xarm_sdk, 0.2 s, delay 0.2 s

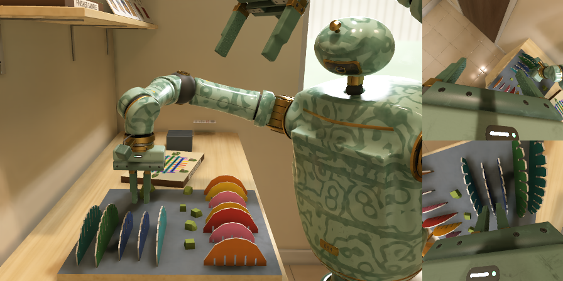R 574 -208 128, 1 0 -100, 86 -51 1, 16. L 522 106 473, 53 0 -85, 0 -100 0, 110. Base. Camera 876 589 490, -51 -82 -26, -85 52 2
right.set_servo_cartesian([573.7, -207.6, 127.8, 179.5, -0.3, 59.6])
right.set_gripper_position(123)
left.set_servo_cartesian([521.7, 106.2, 473.2, -179.8, -32.0, 0.0])
left.set_gripper_position(850)
base.move(0.0, 0.0, 0.0)

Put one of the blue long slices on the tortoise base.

right.set_servo_cartesian([572.6, -199.8, 109.5, 179.5, -0.3, 59.6])
left.set_servo_cartesian([521.9, 106.9, 473.1, -179.8, -32.0, 0.0])
base.move(0.1, 0.1, 0.0)
